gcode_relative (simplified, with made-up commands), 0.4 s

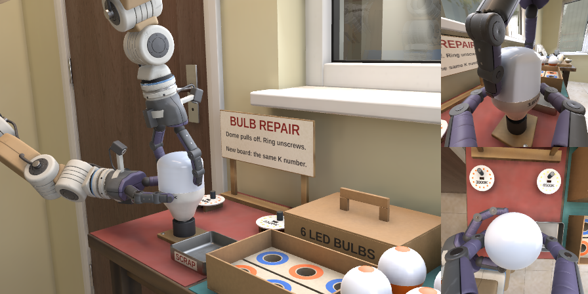R 440 -131 126, 21 2 -98, 10 -99 1, 79, tips 0 -49 147, 0 46 147. L 438 -125 93, 53 -85 0, -85 -53 0, 81, tips 0 50 146, 0 -47 147. Base. Camera -3 -913 361, 55 81 -21, 82 -57 -4

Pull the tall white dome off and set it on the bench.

T1 G91 G1 X0.0 Y0.3 Z-0.2 A0.0 B0.0 C0.0 S97.8
T1 M100 (thumb) 0.0 -12.8 -0.8
T1 M100 (index) 0.0 23.0 -0.7
T2 G91 G1 X0.0 Y0.0 Z0.0 A0.0 B0.0 C0.0 S61.1
T2 M100 (thumb) 0.0 -43.6 -11.7
T2 M100 (index) 0.0 59.5 -28.9
